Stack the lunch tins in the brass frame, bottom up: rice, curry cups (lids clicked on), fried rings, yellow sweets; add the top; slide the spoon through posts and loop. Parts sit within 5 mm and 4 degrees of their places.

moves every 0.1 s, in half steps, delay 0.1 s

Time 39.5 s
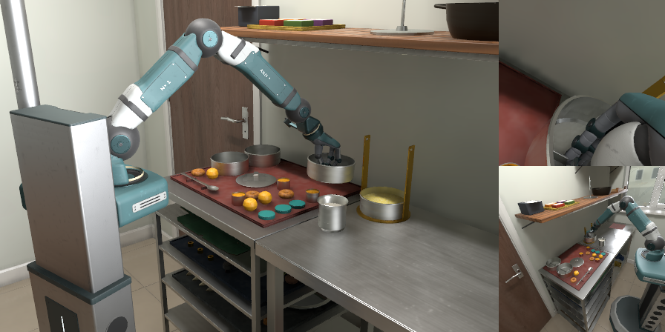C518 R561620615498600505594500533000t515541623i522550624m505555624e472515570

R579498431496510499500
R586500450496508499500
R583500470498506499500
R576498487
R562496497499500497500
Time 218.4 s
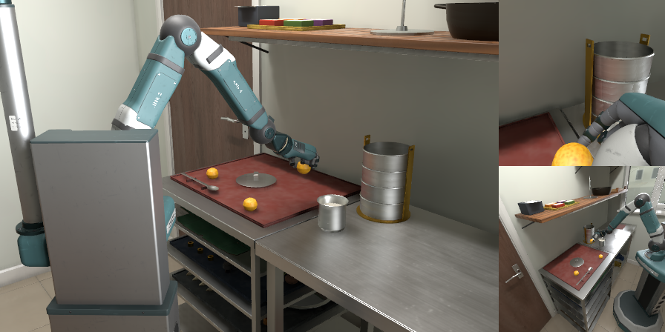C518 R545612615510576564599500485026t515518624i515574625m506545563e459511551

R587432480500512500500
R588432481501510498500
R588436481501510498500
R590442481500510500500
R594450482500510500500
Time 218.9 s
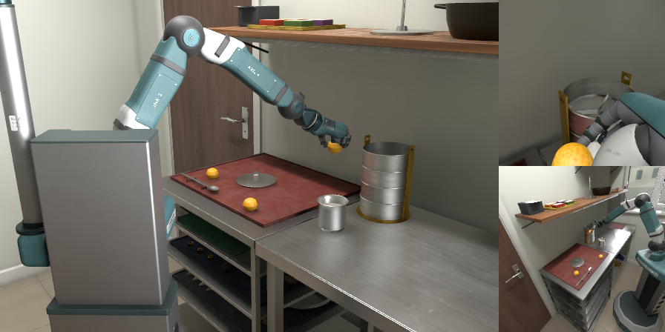C518 R571593610517576563597500474026t515518624i515574625m506545563e463513548

R599458486501508498500
R602470491501508498500
R606486497501508498500
R604500503501506498500
R601508506501504498500
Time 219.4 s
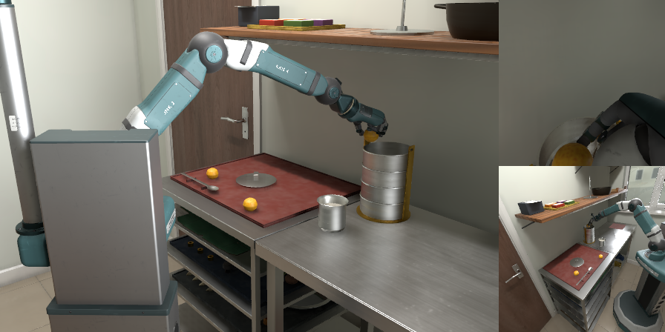C518 R596588610520576561595500469026t515518624i515574625m506545563e479525552

R584510506501504498500
R561510505
R537508504
R516504501
hold
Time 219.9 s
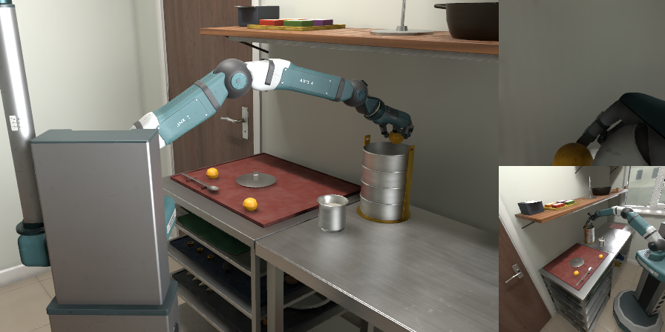C518 R610590611522576561594499467026t515518624i515574625m506545563e489538554

hold
hold
hold
R500522500501500498500
R500546500
R500560500502502501500
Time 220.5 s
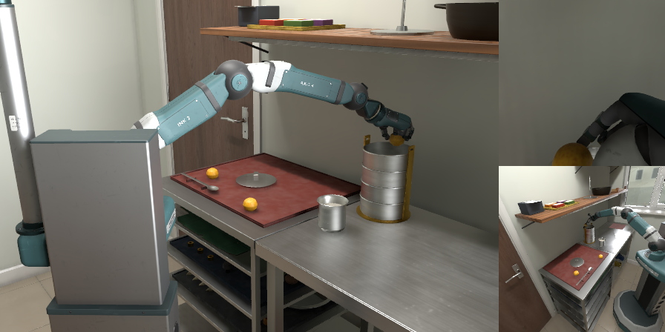C518 R611595611523576561594498467026t515518624i515574625m506545563e490539555

R500558500
R498546499500500500500
R498528499
R498516499
hold
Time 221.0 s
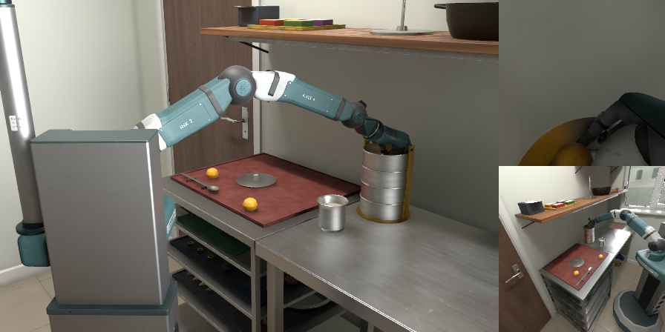C518 R610605611523575562594499467026t515518624i515574625m506545563e492542555

hold
R500500500t501508499i501492499
R500498500t500503500i500497500
Rt500499500i500501500
Rt500497500i500503500
Rt500496500i500504500
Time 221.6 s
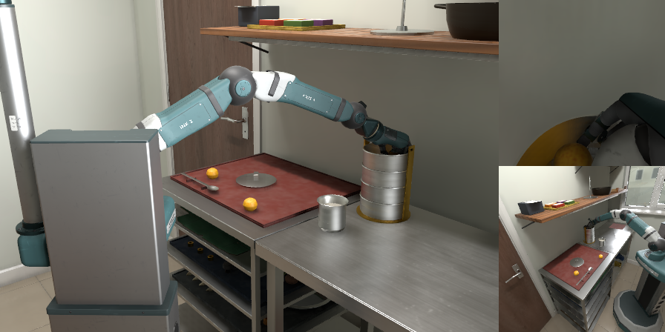C518 R610605611523575562594499467028t515517624i515576625m506545563e492542555

R500496500
R500482500m500499503
R500464500
R500450500i500501500
R500446500i500502500
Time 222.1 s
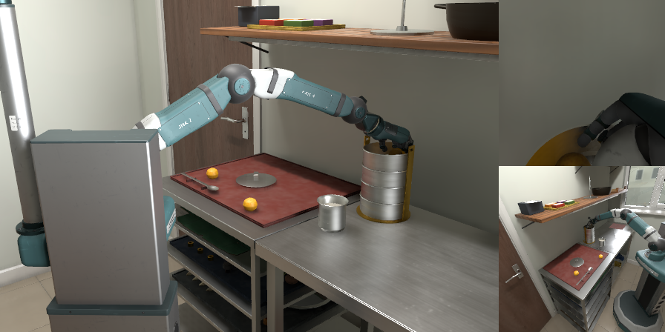C518 R610597611523575562594499467032t515514624i515579625m506544565e491540555

R500464500m500500503
Rm500500505
Rm500500506
Rm500500505
R496498501t500498500i500502500m500500504
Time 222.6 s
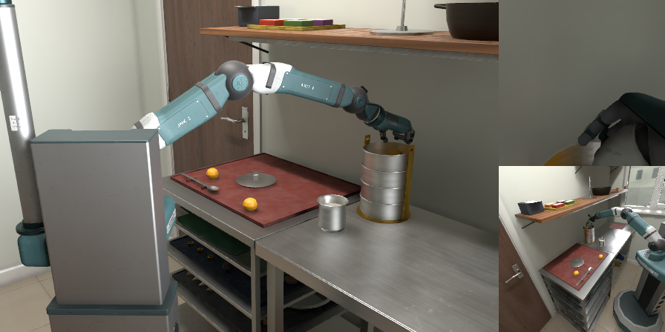C518 R610594611523575562594499467033t515514624i515580625m506543571e490539554

R477494499496496501500
R455490496490490499500t500498500
R430486494484484499500i500501500m500500501
R412484492479480499500
R401490495477478501500
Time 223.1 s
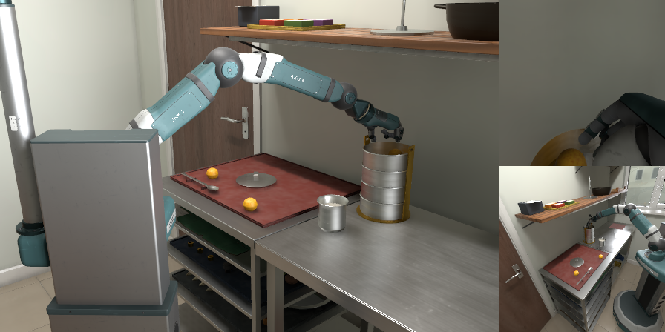C518 R597592609518582555597495477036t515512624i515582625m506543574e480527552

R396496497475476500500
R395506499475474500500
R396516502475472500500
R398528502477472501500
R399536505479474501500
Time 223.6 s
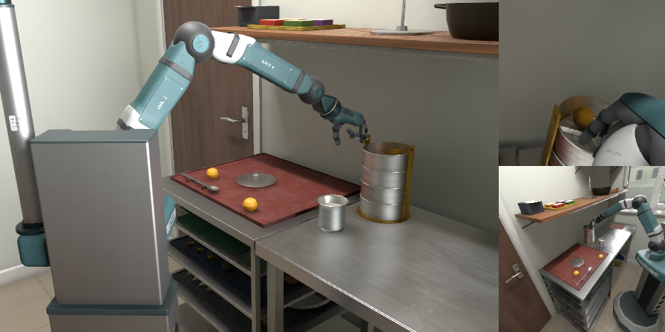C518 R566596608507593537600491504036t515512624i515582625m506543574e464513549

R403542508481474500500
R403548506481474500500
R405550507481474500500
R407552507484474499500
R405554507484474499500
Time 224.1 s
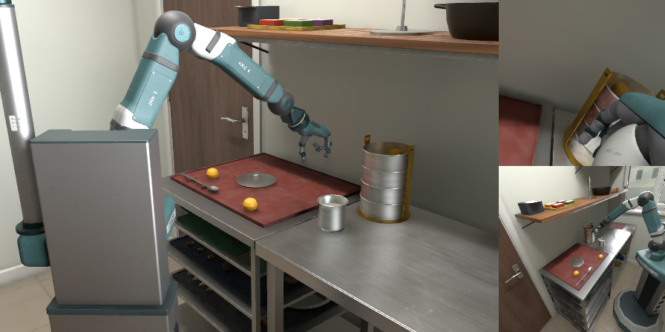C518 R543608608501597524596492527036t515512624i515582625m506543574e455508548

R406552505484472499500
R406552505484472499500
R406550505485472499500
R404550504485472499500
R405548502486470498500
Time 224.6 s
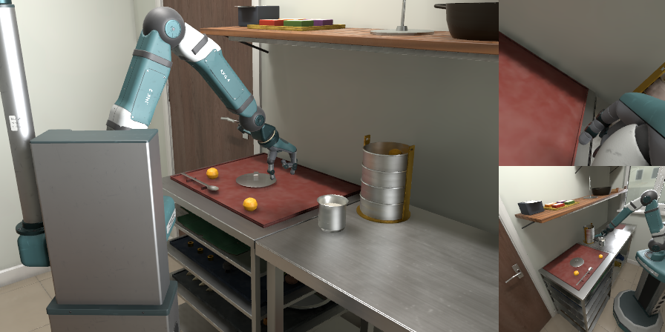C518 R518622608499599510586496552036t515512624i515582625m506543574e449506548

R409544502488470498500
R417540502488474498500
R434530502492478499500
R451522503494484500500
R474510502
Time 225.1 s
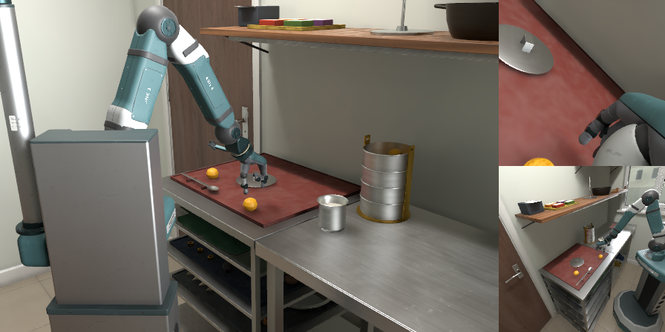C518 R499631608500600500572499569036t515512624i515582625m506543574e446506550

R491504503
R497500501500500500500
hold
R500502500
R499514502
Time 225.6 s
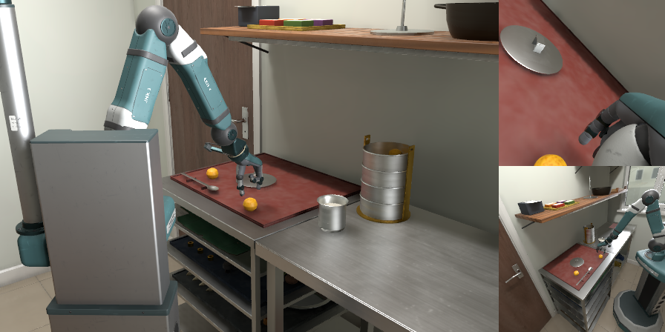C518 R498632608500600500571500570036t515512624i515582625m506543574e445506551

R499528502
R499538502
R498542499
R498538499
R500528500
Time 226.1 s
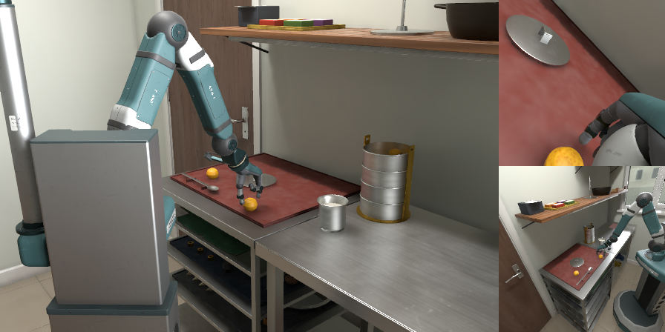C518 R498641608500600500571500570036t515512624i515582625m506543574e452510557

R500514500
hold
hold
hold
Rt500505500i500495500
hold
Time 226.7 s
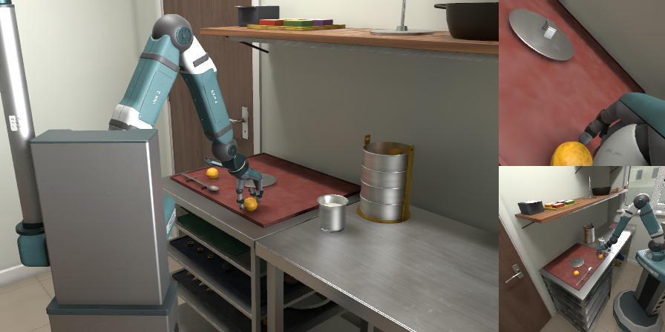C518 R498643608500600500571500570036t515512624i515582625m506543574e453511558

R500500500t500505500i500495500
Rt500504500i500495500
Rt500504500i500495500
Ri500495500
Rt500501500i500498500
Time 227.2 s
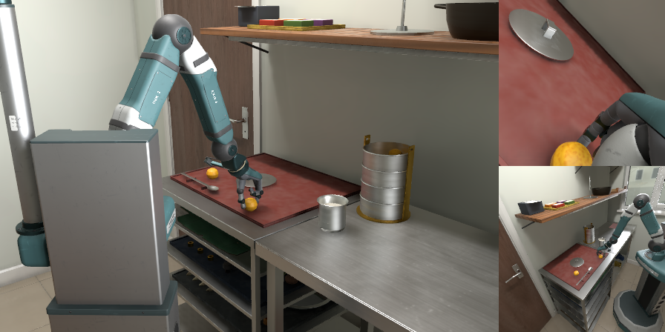C518 R498643608500600500571500570027t515517625i515575625m506543574e453511558

Rt500505499i501495499m500500498
Rt500509498i501491498m500500497
Rt500510498i501490498m500500497
Rt501511499i501490499m500500497
Rt501511499m500500497
Rm500500497
Ri501490498m500500497
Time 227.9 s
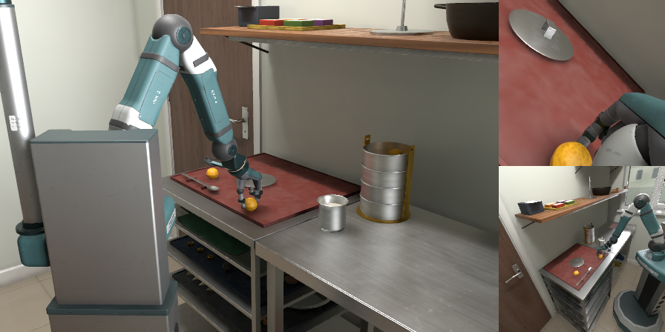C518 R498643608500600500571500570025t515519624i515574625m506543569e453511558

hold
R500498500m500500497
R504484499
R511468497500502500500m500500497
R530456493500506500500
R550450489500510500500
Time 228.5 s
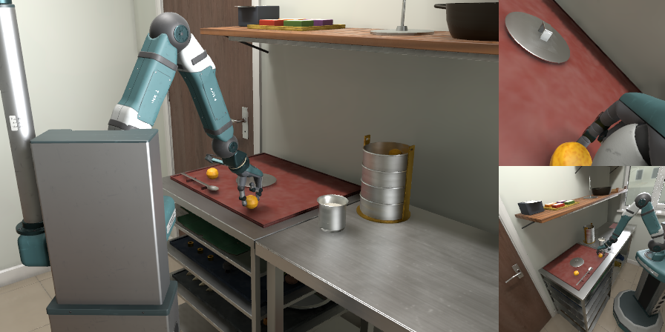C518 R500638607500600500572500569025t515519624i515574625m506544565e450508554

R568446484500514500500m500501499
R578442479501516498500
R583436477501516498500
R585436477501516498500
R585436477501516498500
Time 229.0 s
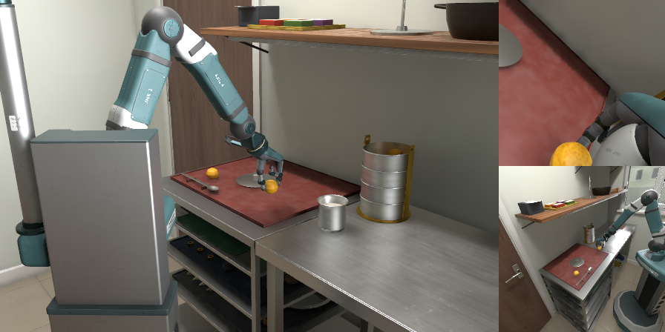C518 R519623603501600501581499559025t515519624i515574625m506544563e449506547

R585436479501514496500
R585434479501512496500
R584432481501512496500
R583432483501512496500
R583434485502510494500
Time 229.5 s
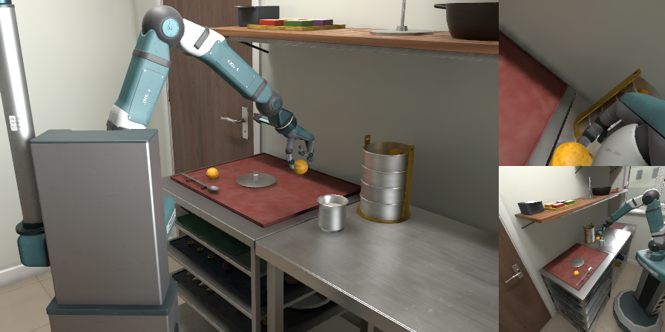C518 R541605599503600502587496548025t515519624i515574625m506544563e451506544

R584436487502510494500
R587440493502508494500
R593452499502508492500
R598468503504508493500
R604482503502508494500
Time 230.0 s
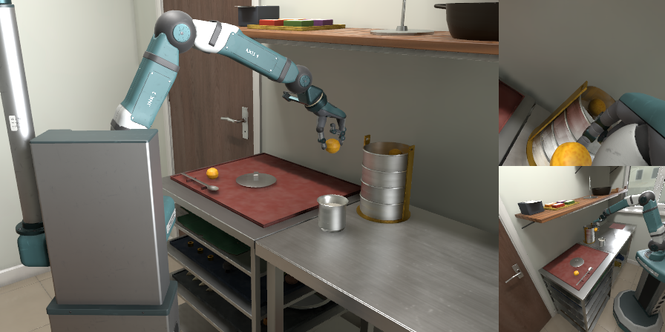C518 R565590597508600504591491541025t515519624i515574625m506544563e462511546

R605494501501506496500
R599500499501506496500
R594502497501506496500
R588502495501506496500
R582502495501506496500
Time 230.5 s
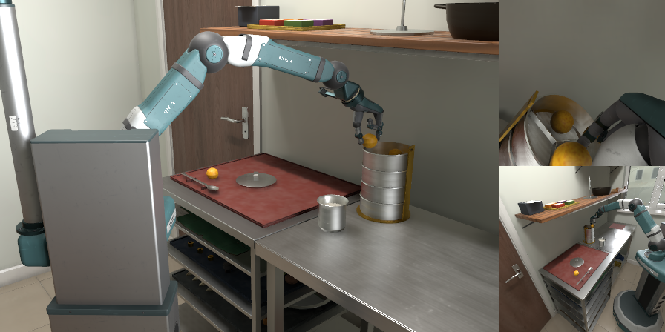C518 R593589597510599504593489535025t515519624i515574625m506544563e481526550

R566502496501504496500
R547502498
R526500498
hold
hold
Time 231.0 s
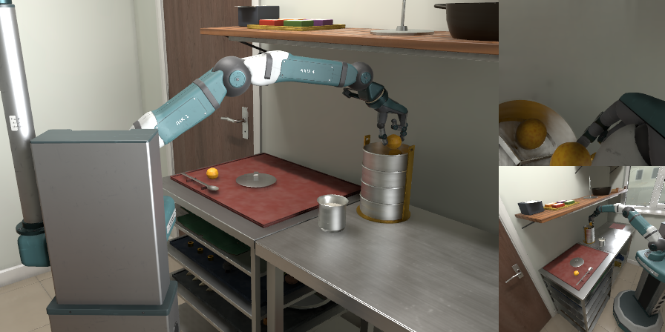C518 R604589596511599504594488533025t515519624i515574625m506544563e489536552

R498498499501500498500
hold
hold
R504508501498502508500
R506518502495502515500
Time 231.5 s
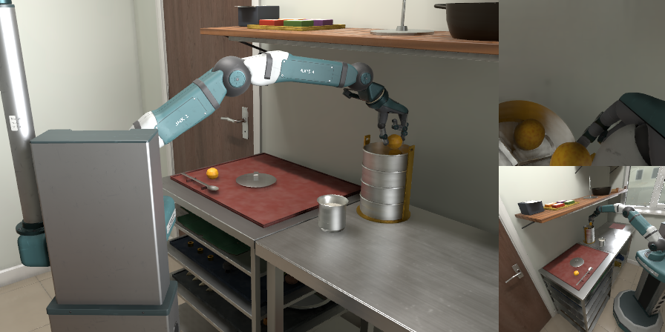C518 R604589596510599504594489533025t515519624i515574625m506544563e490538552

R506538502494500517500
R504550501496500513500
R500554500498500508500
R500552500
R500538500
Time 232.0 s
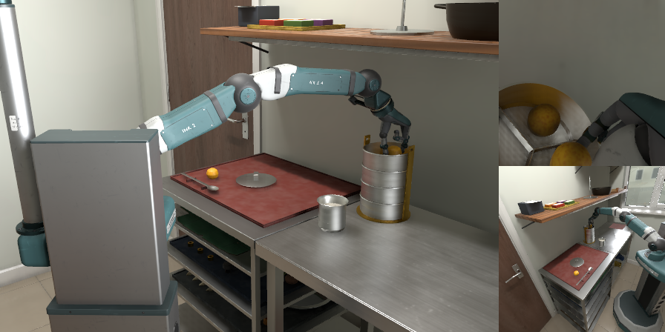C518 R605600596500600500595500533025t515519624i515574625m506544563e495547554

R500522500
R500510500
hold
hold
Rt500505499i501495499
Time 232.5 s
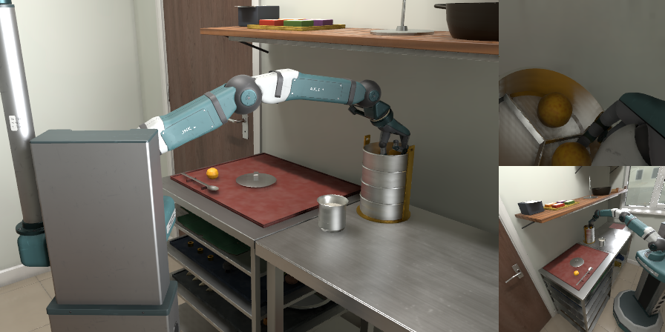C518 R605605596500600500595499533025t515519624i515574625m506544563e495548554

R500500500t500501500i500500501
R500498500t500498500i500502500
Rt500496500i500504500
Rt500494500i500505500m500499503
Rt500496500i500505500m500500506
Ri500503500m500500506
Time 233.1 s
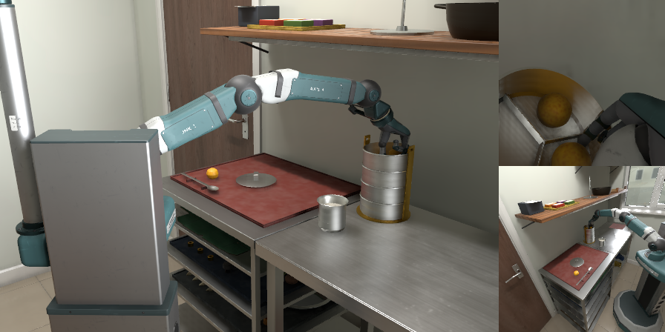C518 R605605596500600500595500533033t515513625i515579626m506544566e495548554

Ri500501500m500500506
Rm500500505
Rm500500504
Rt500501500
hold
R500490500m500500501
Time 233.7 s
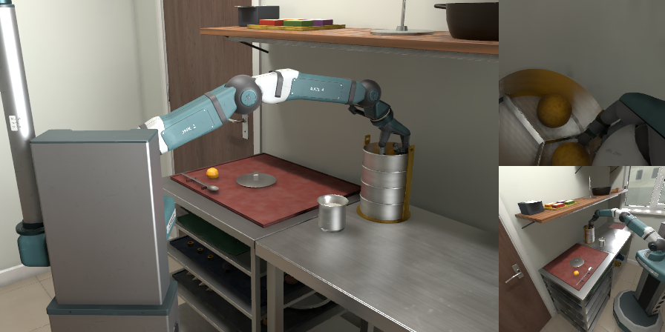C518 R605605596500600500595500533034t515513625i515580626m506544574e495548554

R500474500
R498458499
R498448499
R500456500
R500478500
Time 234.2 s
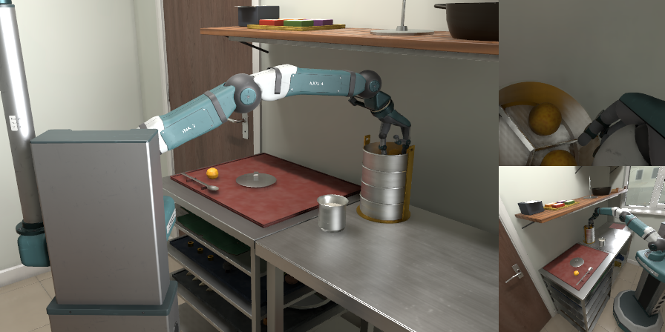C518 R605594596501600501595499533034t515513625i515580626m506544574e495547554

hold
hold
R479498506500496500500t500498500i500502500
R456498513498494499500
R433494518498490499500
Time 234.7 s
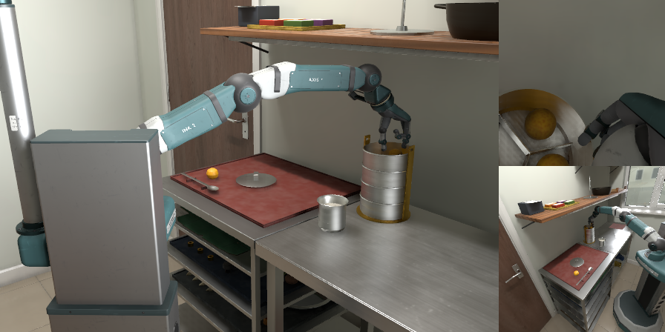C518 R602594597500600500594500534035t515513625i515581626m506544574e491540554

R419494522496488501500
R414496525496486501500
R413498528496486501500
R412498530496486501500
R412500532496484501500
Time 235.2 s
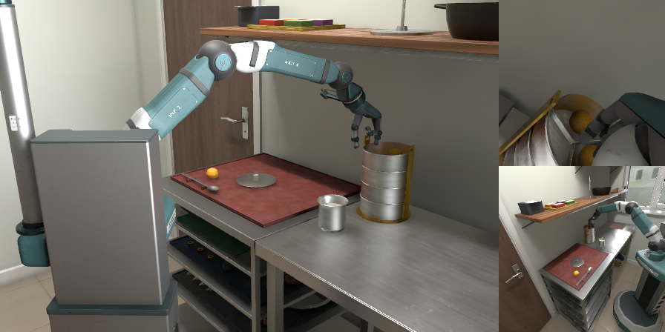C518 R578593604502600497589500546036t515512625i515582626m506544574e475522553

R408502535496482501500
R402506542496480501500
R401510545496478501500
R402514548496478501500
R404518551496476501500
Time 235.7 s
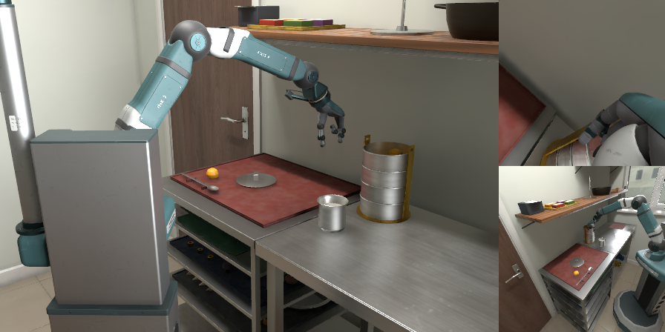C518 R556595613503600493580501560036t515512625i515582626m506544574e461512553

R405520553494474498500
R408524556494474498500
R409526559494472498500
R411530561494472498500
R412532564494472498500
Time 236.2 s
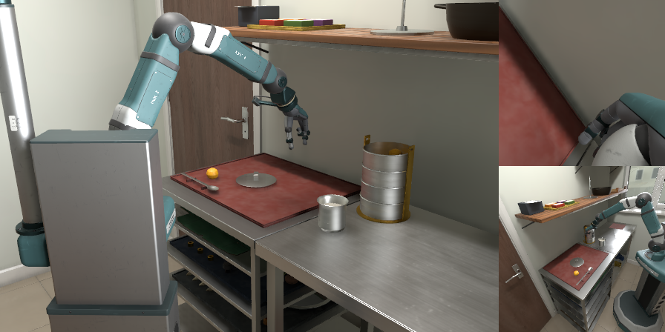C518 R532601627508599490562503578036t515512625i515582626m506544574e452509555

R414534564494470498500
R416538565494470498500
R417540568495470496500
R419542568495470496500
R419540568495468496500
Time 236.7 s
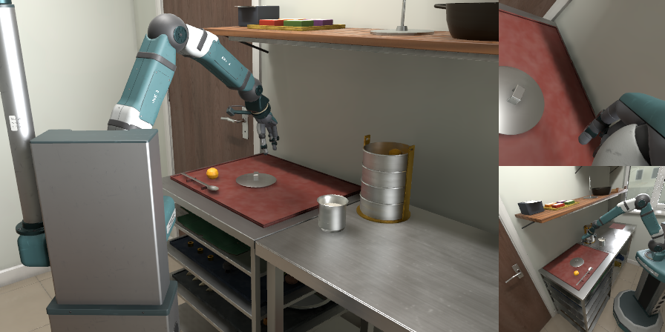C518 R510611644514598487538507592036t515512625i515582626m506544574e449512564

R419540568495468496500
R419542568496470494500
R421542569496470494500
R419540568496470494500
R417538568496470494500
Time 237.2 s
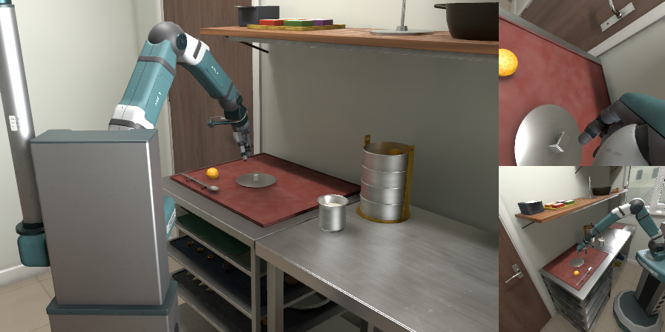C518 R490622662523596487511511599036t515512625i515582626m506544574e446518576

R416534565496470494500
R414530562497470495500
R416524557497472495500
R421520550497474495500
R435514538499478496500
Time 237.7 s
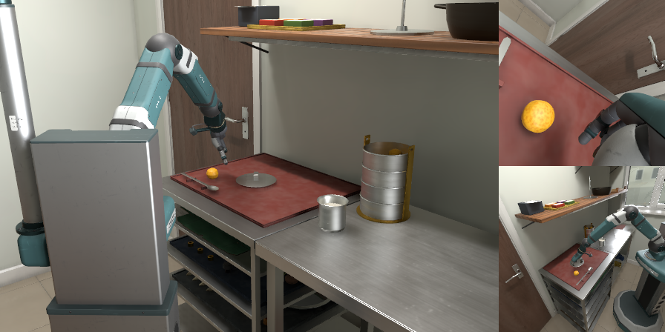C518 R469630678531595490484515598036t515512625i515582626m506544574e440525587

R453508527499484496500
R474502515
R490502505500498500500
hold
hold
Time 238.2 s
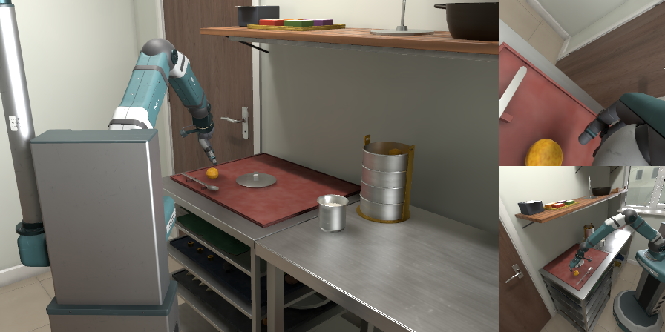C518 R462632683534594493475516596036t515512625i515582626m506544574e437527589

R499514497
R499528497
R500540500500498500500
R500544500
R500538500
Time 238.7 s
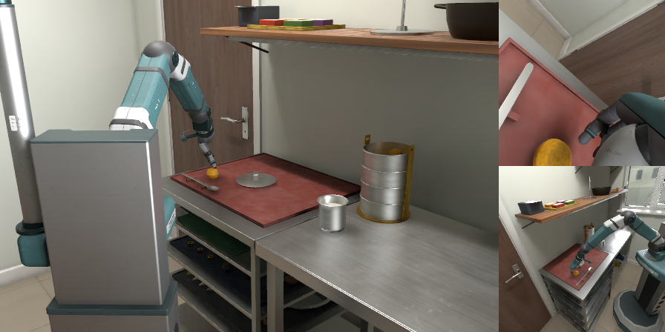C518 R461639683534594493475516595036t515512625i515582626m506544574e438530592

R500528500500500500500
R500514500
R500504500
hold
hold
Rt500505500i500495500
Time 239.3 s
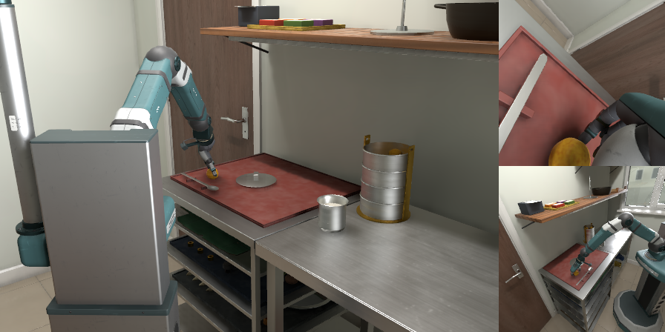C518 R461643683534594493475516595036t515512625i515582626m506544574e438532594

hold
Rt500505500i500495500
Rt500504500i500495500
Rt500504500i500495500
Rt500504500i500494500
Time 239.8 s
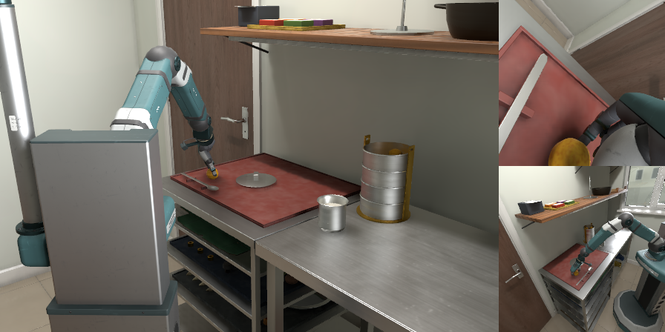C518 R461643683534594493475516595027t515518625i515575626m506544574e438532594

Rt500500499i500499500
Rt500503499i500496499m500500499
Rt500507499i501492499m500500497
Rt500511499i501489498
Rm500500497
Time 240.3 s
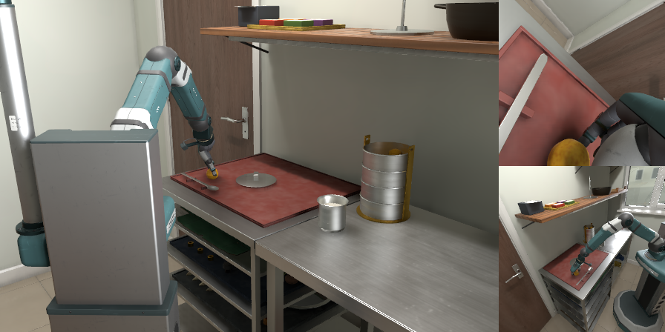C518 R461643683534594493475516595024t515519624i515573625m506544572e438532594

Rt501512498i501489498m500500497
Rm500500497
Rm500500497
Rm500500497
R501490498
